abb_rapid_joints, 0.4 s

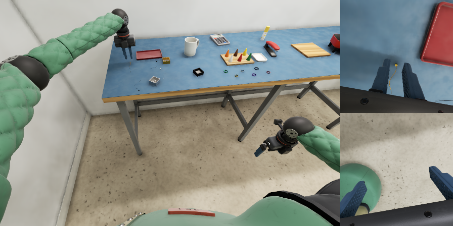R joints -45 57 24 134 56 -88 25, 368 -525 721, 0 0 -100, 0 -100 0, 110. L joints 80 19 -78 57 77 -92 36, 1017 116 900, 0 0 -100, 0 -100 0, 22. Torso joints 638. Camera 136 -15 1392, 63 -9 -78, -14 -99 0
T_ROB_R: MoveAbsJ [-44.7,57.3,24.0,133.8,56.2,-88.5,25.1], vmax, fine, tool0;
T_ROB_R: g_MoveTo 110.0;
T_ROB_L: MoveAbsJ [79.8,19.4,-77.6,57.2,77.1,-91.6,36.4], vmax, fine, tool0;
T_ROB_L: g_MoveTo 22.2;
Set_torso [638.1];

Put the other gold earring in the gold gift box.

T_ROB_L: MoveAbsJ [78.3,19.5,-77.7,57.9,76.2,-90.4,36.9], vmax, fine, tool0;
